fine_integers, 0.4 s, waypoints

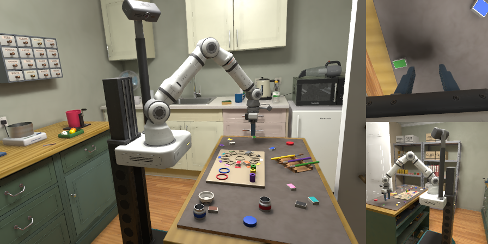R 495 341 72, -1 -1 -100, 2 -100 1, 46. Base. Camera 586 -1019 486, -35 91 -24, 94 34 -7
49527,34129,7225,31310,235,-80,4598,0,0,0

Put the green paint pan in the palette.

49791,40400,5625,31316,2055,-90,4598,64,7,-8
